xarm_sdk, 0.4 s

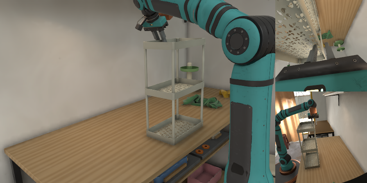R 522 -366 448, -9 -52 -85, 99 -16 0, 26. Base. Camera -16 685 518, 53 -81 -26, -84 -54 -4
arm.set_servo_cartesian([522.0, -366.1, 448.2, 180.0, 31.8, 80.6])
arm.set_gripper_position(203)
base.move(0.0, 0.0, 0.0)

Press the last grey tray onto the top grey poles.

arm.set_servo_cartesian([522.1, -364.2, 456.0, 179.9, 31.8, 80.5])
base.move(-0.1, -0.2, 0.0)
